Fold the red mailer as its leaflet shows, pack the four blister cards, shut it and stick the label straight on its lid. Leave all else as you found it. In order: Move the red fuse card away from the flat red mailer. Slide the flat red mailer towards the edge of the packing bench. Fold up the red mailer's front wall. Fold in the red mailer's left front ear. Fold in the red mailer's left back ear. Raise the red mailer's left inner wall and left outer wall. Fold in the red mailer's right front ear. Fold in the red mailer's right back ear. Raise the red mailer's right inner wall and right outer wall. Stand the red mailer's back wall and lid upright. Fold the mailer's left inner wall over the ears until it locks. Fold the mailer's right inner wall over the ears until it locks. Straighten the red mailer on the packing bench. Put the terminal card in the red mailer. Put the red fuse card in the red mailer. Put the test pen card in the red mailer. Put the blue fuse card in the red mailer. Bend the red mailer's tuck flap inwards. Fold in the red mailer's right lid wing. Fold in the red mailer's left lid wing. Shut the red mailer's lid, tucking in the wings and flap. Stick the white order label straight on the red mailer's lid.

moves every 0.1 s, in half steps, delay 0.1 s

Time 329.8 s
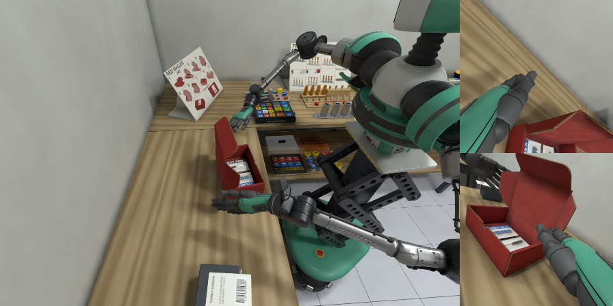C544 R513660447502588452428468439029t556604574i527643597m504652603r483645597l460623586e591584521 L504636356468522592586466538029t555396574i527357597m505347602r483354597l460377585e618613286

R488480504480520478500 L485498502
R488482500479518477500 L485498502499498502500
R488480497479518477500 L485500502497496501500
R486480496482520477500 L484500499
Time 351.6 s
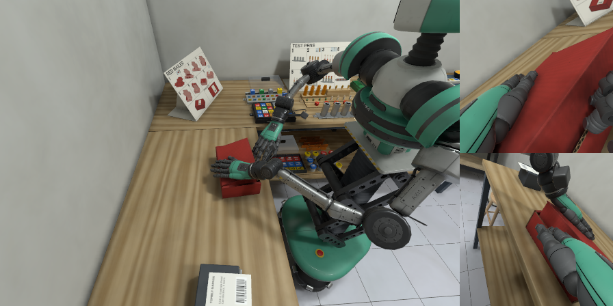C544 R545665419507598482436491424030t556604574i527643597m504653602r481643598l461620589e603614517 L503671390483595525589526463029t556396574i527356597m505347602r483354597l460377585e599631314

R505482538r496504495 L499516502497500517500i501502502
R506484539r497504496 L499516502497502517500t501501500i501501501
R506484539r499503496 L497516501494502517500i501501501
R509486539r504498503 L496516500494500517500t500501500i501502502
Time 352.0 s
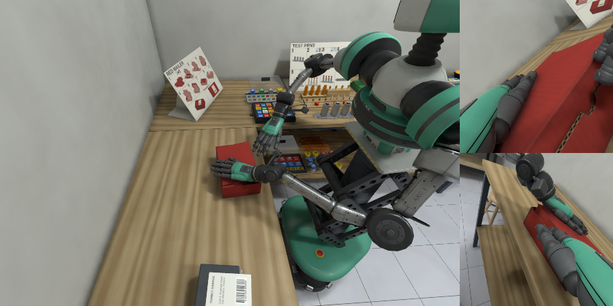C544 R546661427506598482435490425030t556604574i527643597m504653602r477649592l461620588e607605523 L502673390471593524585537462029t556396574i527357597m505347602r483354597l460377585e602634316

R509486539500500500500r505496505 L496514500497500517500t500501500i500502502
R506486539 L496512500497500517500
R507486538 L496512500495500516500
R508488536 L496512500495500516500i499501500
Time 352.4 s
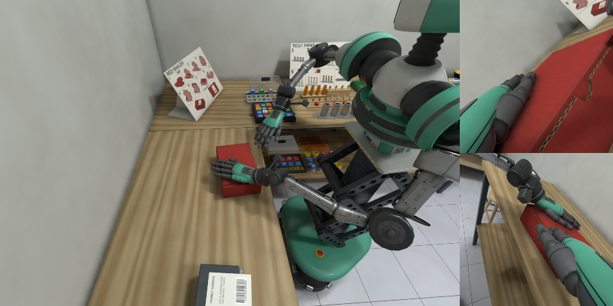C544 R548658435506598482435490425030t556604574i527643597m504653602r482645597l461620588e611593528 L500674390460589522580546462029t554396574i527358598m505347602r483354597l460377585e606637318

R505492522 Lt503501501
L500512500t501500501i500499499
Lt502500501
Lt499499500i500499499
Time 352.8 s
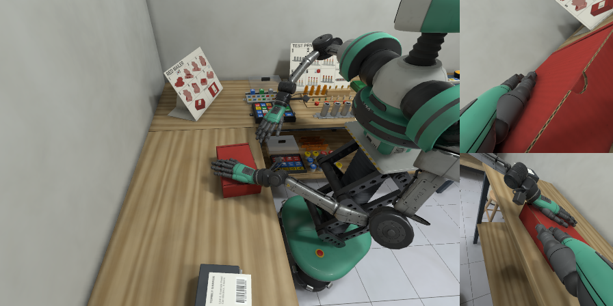C544 R549657439506598482435490425030t556604574i527643597m504653602r482645597l461621588e613589529 L500674390457588520578548460029t556397575i527358597m505347602r483354597l460377585e606638318

Lt500500501
Li500499500
R497500501
Lt501501500
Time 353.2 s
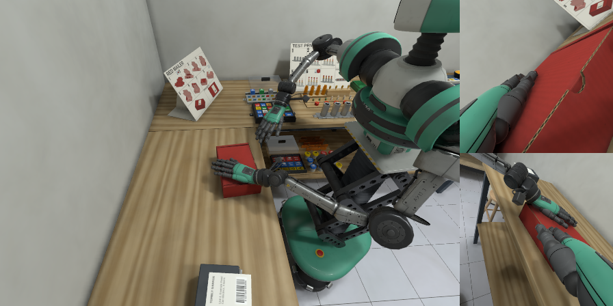C544 R549657439506598482435490425030t556604574i527643597m504653602r482645597l461621588e613589529 L500675390457588521578548460030t556396575i527356596m505347602r483354597l460377585e606638318

hold
Lt500501500
Lt500500501
Lt503501500
R488484504502496501500 L503486492t502501500
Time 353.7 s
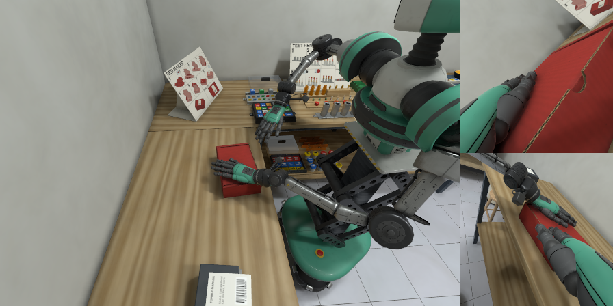C544 R549657439506598482435490425030t556604574i527643597m504653602r482645597l461621588e613589529 L500674390456588520578548461030t556396574i527356597m505347602r483354597l460377585e606638318

R470452510501488503500 L509446478500496504500t499500500e512490470
R447448517501480506500 L519418458502490504500t499499500e522484453
R429472524502472508500 L536424435502486501500t499499500
R417494528501468510500l500499501 L545436420501484498500
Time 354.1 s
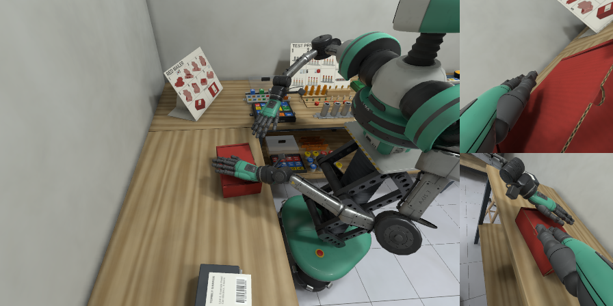C544 R540649442505599484444489418030t556604574i527643597m504653602r482645597l461621588e609593527 L503663384455587519580549465030t556396574i527356597m505347602r483354597l460377585e611635309

R413502530503466511500l499502497e448562466 L546440415501484498500
R414504529503466511500e441554459 L546442415501484498500t501500500
R414504529503466511500e435546453 L546442415499484497500
R420504526504468509500 L544446421499484497500t499500500
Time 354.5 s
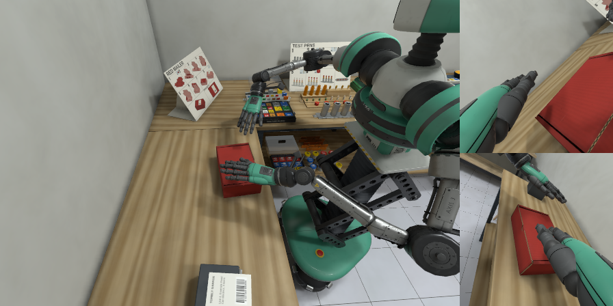C544 R521649448502599485468486406030t556604574i527643597m504653602r482645597l460620588e596606518 L514650365453587514584549475030t557396574i527356597m505347602r483354597l460377585e622628296

R434504523502474508500 L537456433501486498500t497499500
R449504518503480507500 L528464447501490498500t496499500
R461502513503484507500 L522472462499492497500t499499500
R475500510502490504500 L515482476
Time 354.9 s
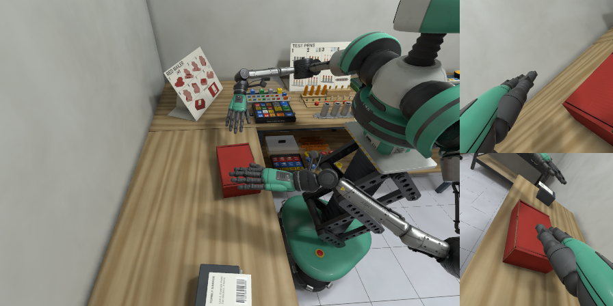C544 R508650453500599486487486402030t556604574i527643597m504653602r482645597l460621588e585609509 L521641352453588510586548483029t554395574i527356597m505347602r483354597l460377585e630619287

R490500505
L501498498
hold
hold
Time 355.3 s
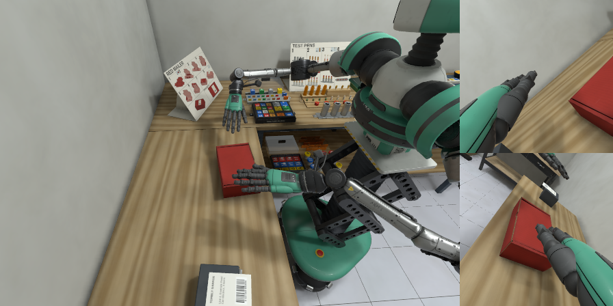C544 R506650454499599486491486401030t556604574i527643597m504653602r482645597l460621588e584609508 L523639350454588509587547483029t555396574i527356597m505347602r483354597l460377585e631617286

Lt503502501i500502501r499499498
Lt519519512i498510510m500507507r500501501
Lt521548530i496522519m500518515r501510509l502503504
Rl500499501 Lt500576544i495529520m499534520r503519516l505505507
Rl500502497 Lt457590539i497523513m499535516r504531518l509512512
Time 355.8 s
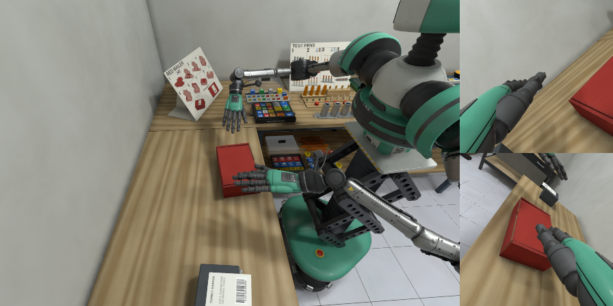C544 R506650454499599486490486401030t556604574i527643597m504653602r482645597l460621588e584609508 L523639350454588509587547483044t576425594i524373613m505359613r483362606l461378587e631617286

Lt442571521i498516508m500525509r504525512l509513512
Lt458540505m500515503r502516505l506509507
Lt481520497r501506501l503506505
Lt493508498l502504503
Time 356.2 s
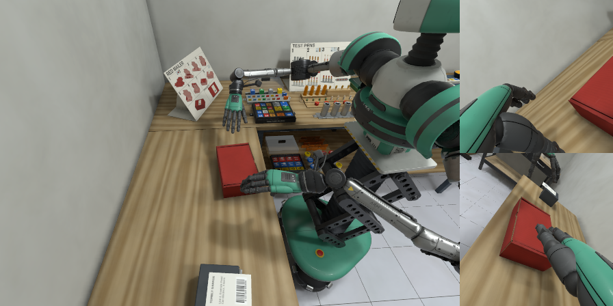C544 R506650454499599486490486401030t556604574i527643597m504653602r482645597l461621588e584609508 L523639350454588509587547483096t522506625i521393624m504392626r487391622l470392600e631617286

Lt494504499
hold
L503500483504500505500t498496501i500508501m500505500r500505500l500503502
L508502449509502512500t499490501i500514501m500511500r500511500l500508504e546446467
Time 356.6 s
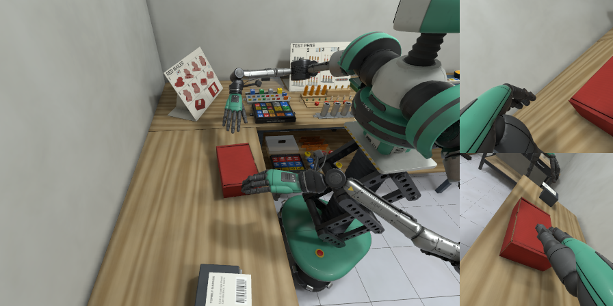C544 R506650454499599486490486401030t556604574i527643597m504653602r482645597l461621588e584609508 L523639350453588509586548484096t515512623i521394624m504394625r488393622l472396602e632616285

L515504427513506520500t500485501i500514501m500512500r500511500l500509505e567432464
L520504423517508522500t500487500i500512500m500512500r500511500l501508504
L519506420517508522500t500489500i500512500m500512500r500511500l501506503
L518504415516508524500t500488500i500511500m500512500r500511500l500509502
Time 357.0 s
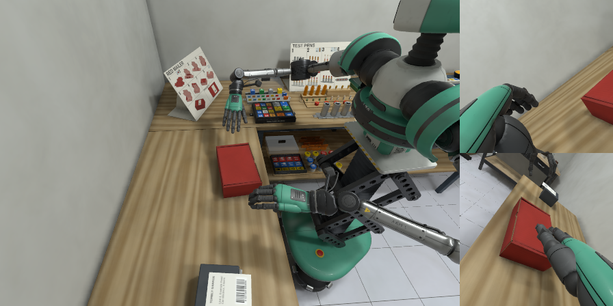C544 R506650453499599486490486401030t556604574i527643597m504653602r482645597l461621588e584609508 L526640336442579521578561485071t515496624i521412626m504409625r488407622l472405607e648607282

L520506404516508527500t500487500i500512500m500512500r500511500l500511502
L523508394520508529500t500489500i500512500m500512500r500512500l500511501
L524510390521508530500t500490500i500505500m500512500r500512500l500512500
L522510393520508529500t500492500i500506500m500505500r500511500l500511500
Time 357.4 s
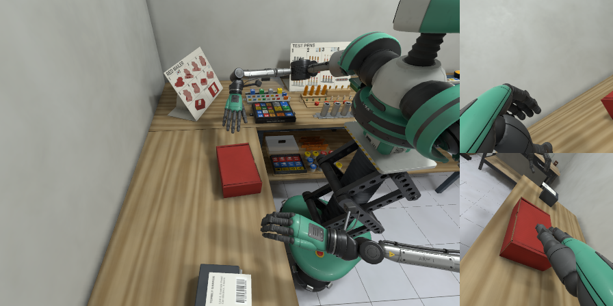C544 R506650454499599486490486401030t556604574i527643597m504653602r482645597l461621588e584609508 L529640315430562535563577490042t515482625i521427626m504424626r488422622l473419610e660613288

L511514415515508521500t500498500m500505500r500506500l500503500
L497518437510506514500t500497500l500504500
L492522445509504512500t500493498i500504499m500504499
Rl500499501 L491524447508502510500t500498500i501500500m500501500l500501500
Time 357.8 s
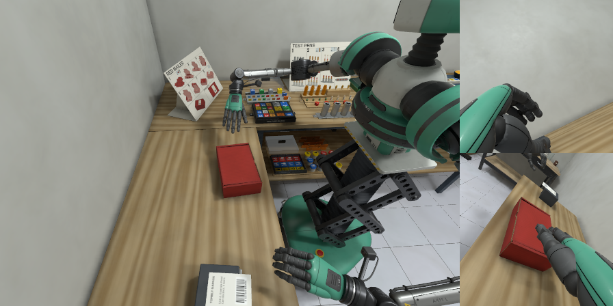C544 R506650454499599486490486401030t556604574i527643597m504653602r482645597l461621588e584609508 L531643297424547544550586495031t515477625i521431626m504430626r488430622l472427610e655618289

Rl499502497 L481532451504502505500i500499500l500501500
L470540453501500503500
L470538460
L477530472
